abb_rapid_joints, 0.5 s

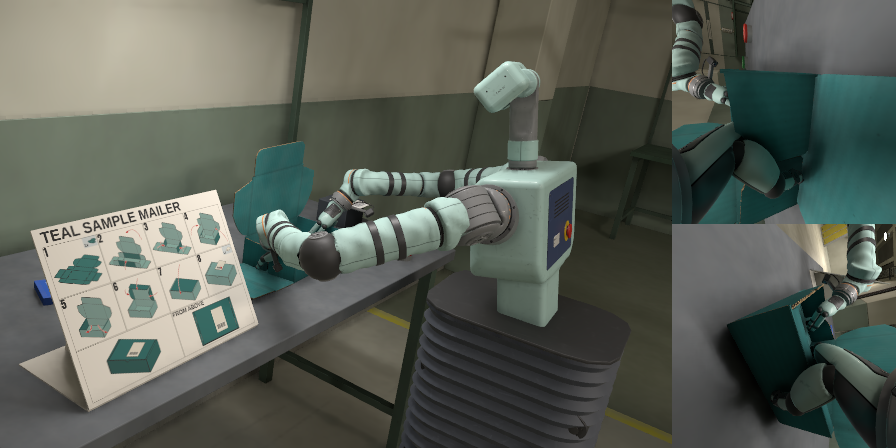R joints 71 40 -58 84 90 -58 -33, 606 -48 812, 43 -4 -90, -3 100 -6, 14, tips 10 31 103, 18 57 104, 3 58 104. L joints 58 59 -55 89 102 -40 -70, 613 184 794, 63 -3 -78, 9 100 4, 0, tips 14 -22 103, 17 -33 102, 4 -32 102. Torso joints 179. Base. Camera -279 1414 1441, 47 -82 -32, -84 -53 14
T_ROB_R: MoveAbsJ [71.0,40.2,-57.9,83.9,90.4,-58.2,-33.3], vmax, fine, tool0;
T_ROB_R: g_MoveTo 14.4;
T_ROB_R: Set_thumb [10.1,30.8,103.0];
T_ROB_R: Set_index [17.9,57.2,103.9];
T_ROB_R: Set_middle [3.3,58.2,103.6];
T_ROB_L: MoveAbsJ [58.1,58.6,-54.5,89.3,101.6,-39.8,-70.4], vmax, fine, tool0;
T_ROB_L: g_MoveTo 0.0;
T_ROB_L: Set_thumb [14.3,-22.4,103.4];
T_ROB_L: Set_index [16.8,-32.7,101.6];
T_ROB_L: Set_middle [4.1,-32.1,101.5];
Set_torso [178.8];
Set_base [0.0,0.0,0.0];

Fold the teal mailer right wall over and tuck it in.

T_ROB_R: MoveAbsJ [74.5,39.2,-60.0,83.0,90.3,-62.9,-29.5], vmax, fine, tool0;
T_ROB_R: g_MoveTo 1.4;
T_ROB_R: Set_thumb [10.3,32.9,101.6];
T_ROB_R: Set_index [17.9,58.5,103.8];
T_ROB_R: Set_middle [3.3,56.5,103.8];
T_ROB_L: MoveAbsJ [56.1,57.7,-53.6,88.4,101.7,-37.9,-74.5], vmax, fine, tool0;
T_ROB_L: Set_thumb [15.0,-43.9,95.9];
T_ROB_L: Set_index [14.6,-22.3,95.4];
T_ROB_L: Set_middle [4.9,-29.3,99.6];
